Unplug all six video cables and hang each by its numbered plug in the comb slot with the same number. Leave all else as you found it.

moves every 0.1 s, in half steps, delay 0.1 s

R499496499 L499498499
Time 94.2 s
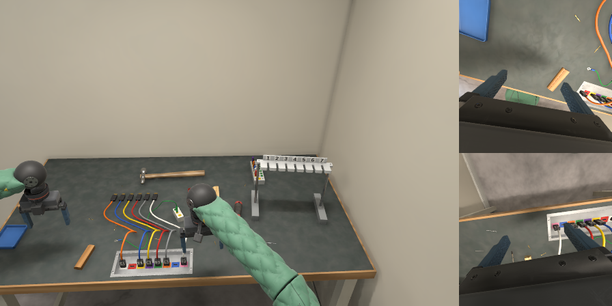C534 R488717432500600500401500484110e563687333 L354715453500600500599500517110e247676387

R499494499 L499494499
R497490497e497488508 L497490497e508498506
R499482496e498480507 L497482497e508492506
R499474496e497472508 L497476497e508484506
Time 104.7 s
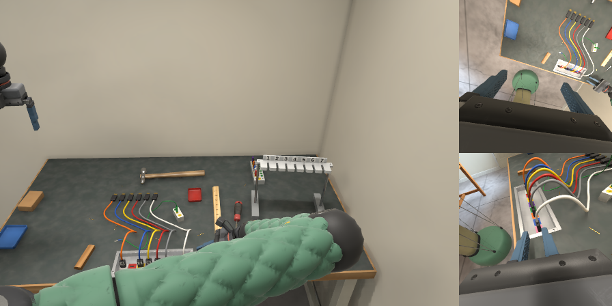C534 R481738443416554500500500600026e554617353 L354621454500600500599500516110e246581387

R450534502
R458526495500498497500
R465520494
R470516497
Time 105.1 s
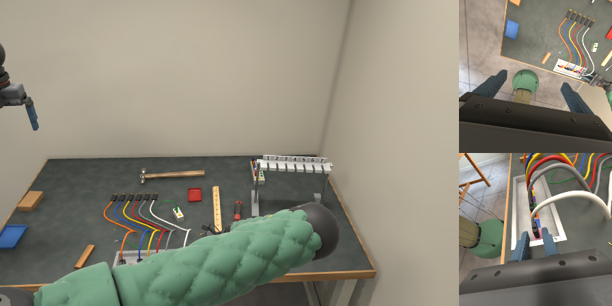C534 R471747444418557494492500600026e548623364 L353620453500600500599500516110e246581386

R477514499
R486508499
hold
R499496496
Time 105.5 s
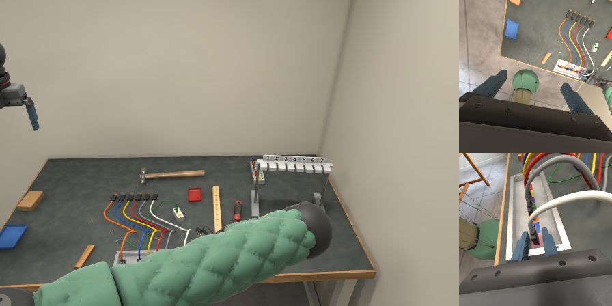C534 R467750444418557494493500600026e546625367 L353620453500600500599500517110e246581387

hold
hold
hold
hold
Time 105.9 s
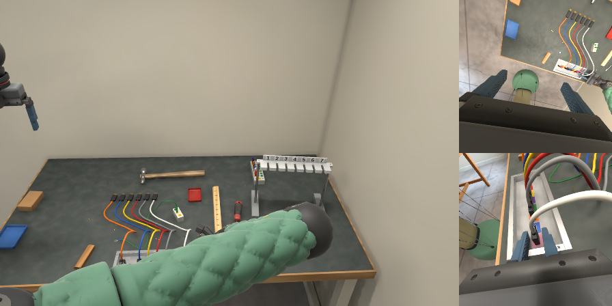C534 R467750444418557494493500600026e546625366 L353620453500600500599500517110e246581387

R500496500
R500496500
hold
hold
R499496496500500500494
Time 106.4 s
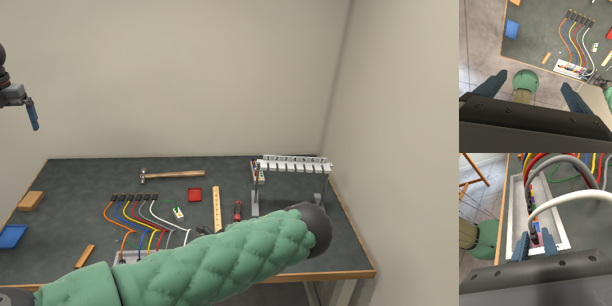C534 R467750444418557494493500600026e546625367 L354620453500600500599500517110e246581387

hold
hold
hold
R499496499500500500480
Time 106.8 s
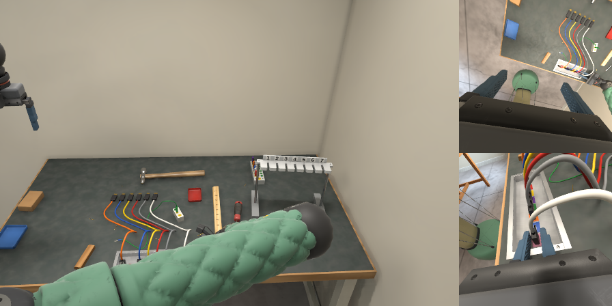C534 R467750444418557494493500600020e546625366 L353620453500600500599500517110e246581387

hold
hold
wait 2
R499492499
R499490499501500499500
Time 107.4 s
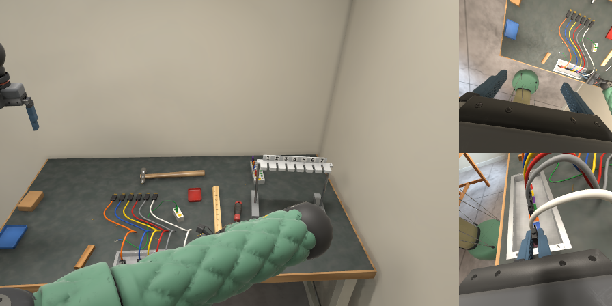C534 R467750444418557494493500600010e546625367 L354620453500600500599500517110e246581387

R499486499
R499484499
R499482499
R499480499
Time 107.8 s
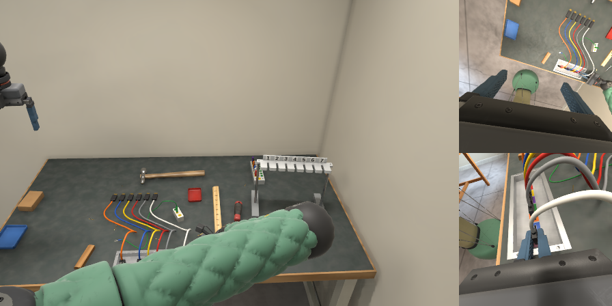C534 R467749444419558494492500600010e546625366 L354620453500600500599500517110e246581386

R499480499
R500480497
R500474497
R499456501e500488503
